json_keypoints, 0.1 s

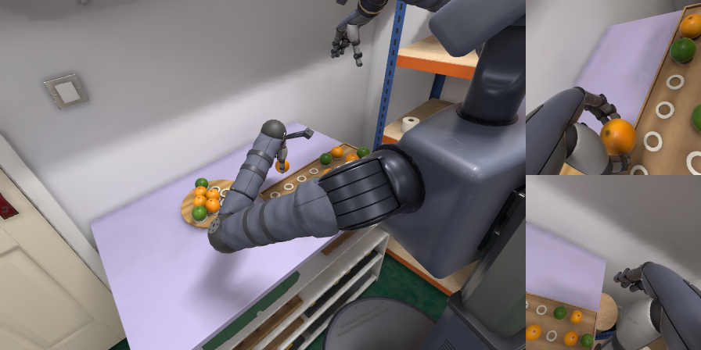R 500 -60 453, 0 0 -100, 100 0 0, 96, tips 15 -12 123, 21 106 124, 4 106 125, -13 107 122, -28 104 102. L 533 161 124, 0 -1 -100, -92 39 0, 43, tips 15 -18 124, 24 -75 125, 6 -76 125, -10 -42 56, -22 -42 51. Base. Camera -197 464 706, 75 -23 -62, -38 -92 -11
{"right": {"points": [500.3, -59.6, 572.9, 442.2, -59.6, 452.9, 558.2, -59.6, 452.8], "thumb": [14.9, -12.0, 123.1], "index": [21.1, 105.7, 124.2], "middle": [3.9, 106.3, 125.3], "ring": [-12.5, 106.7, 121.6], "little": [-28.2, 104.4, 102.2]}, "left": {"points": [532.6, 161.3, 244.3, 503.9, 172.7, 124.2, 561.6, 148.6, 124.4], "thumb": [15.0, -18.0, 124.4], "index": [23.6, -75.4, 125.2], "middle": [5.6, -75.6, 125.4], "ring": [-10.1, -42.4, 56.1], "little": [-21.8, -41.9, 50.9]}, "base": [0.0, 0.0, 0.000]}

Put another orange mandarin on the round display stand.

{"right": {"points": [500.1, -59.7, 572.9, 442.1, -59.6, 453.0, 558.1, -59.7, 452.9]}, "left": {"points": [539.0, 217.2, 240.9, 517.0, 226.6, 120.9, 561.2, 207.8, 120.9], "thumb": [15.1, -35.0, 121.4], "index": [22.8, -67.7, 124.2], "middle": [5.5, -66.0, 123.2], "ring": [-10.1, -42.9, 55.6], "little": [-21.3, -41.5, 51.6]}}
